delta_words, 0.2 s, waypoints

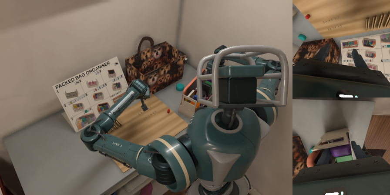R 425 959 1096, -2 100 0, 79 2 -61, 63. L -42 890 861, -7 86 50, -99 0 -14, 71. Base. Camera 1102, 0 72 70, 100 -1 0

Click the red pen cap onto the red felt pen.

R left 1 up 32 near 1 tipaway 0 L right 1 away 1 tipaway 0 B500500500
